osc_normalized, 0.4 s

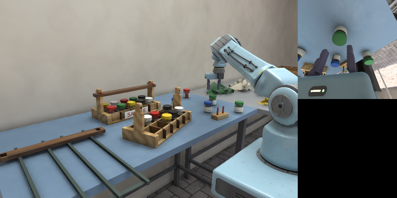R 575 -453 112, 0 0 -100, -63 -78 0, 50. Base. Camera -93 696 383, 72 -64 -26, -67 -75 0

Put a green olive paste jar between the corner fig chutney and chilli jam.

[0.004, -0.002, -0.079, 0.003, 0.006, 0.002, -0.39, 0.000, 0.000, 0.000]
